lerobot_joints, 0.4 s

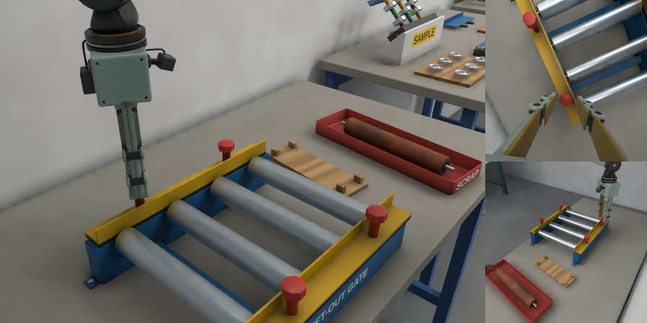R joints -38 60 56 0 64 159, 845 626 167, 0 0 -100, -85 52 0, 54. Torso joints 151. Base. Camera 224 1004 611, 59 -62 -51, -73 -69 -1
{"j1.pos": -37.6, "j2.pos": 59.7, "j3.pos": 55.8, "j4.pos": -0.2, "j5.pos": 64.4, "j6.pos": 159.2, "grip.pos": 31, "t1.pos": 151.1, "forward.pos": 0.0, "left.pos": 0.0, "turn_left.pos": 0.0}

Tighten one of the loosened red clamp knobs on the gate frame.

{"j1.pos": -38.5, "j2.pos": 55.7, "j3.pos": 59.9, "j4.pos": -0.2, "j5.pos": 64.4, "j6.pos": 122.3, "grip.pos": 31, "t1.pos": 151.1, "forward.pos": 0.0, "left.pos": -0.2, "turn_left.pos": 0.0}
